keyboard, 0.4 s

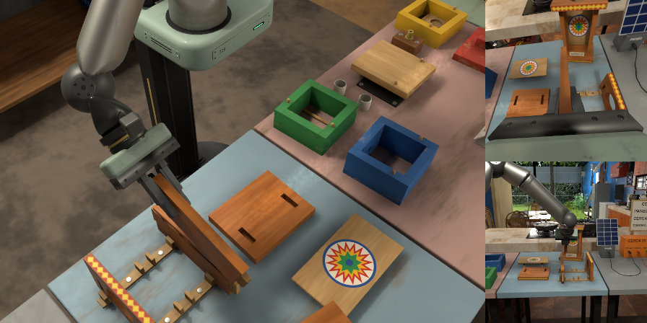R -101 628 422, 56 67 -49, -69 4 -72, 16. Camera 831, 0 78 63, 100 0 0

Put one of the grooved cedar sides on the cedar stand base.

> d55 r26 w14 i16 j15 x16
